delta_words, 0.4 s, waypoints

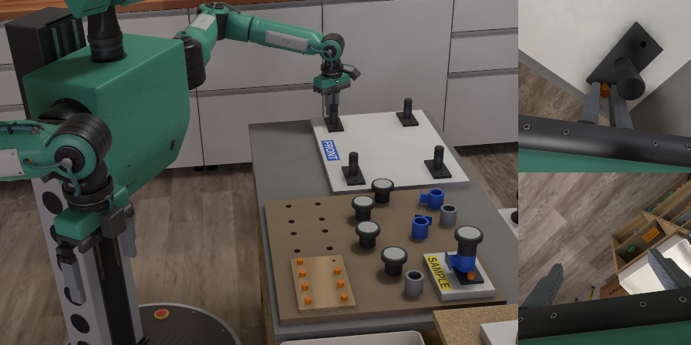R -261 611 830, 0 100 0, 46 0 89, 110. L 182 890 1999, 0 100 0, -83 0 -56, 13. Base. Camera 942, -3 48 88, 100 5 0

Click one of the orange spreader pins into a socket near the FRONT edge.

R left 1 near 1 L left 1 down 19 close 13 B500500500
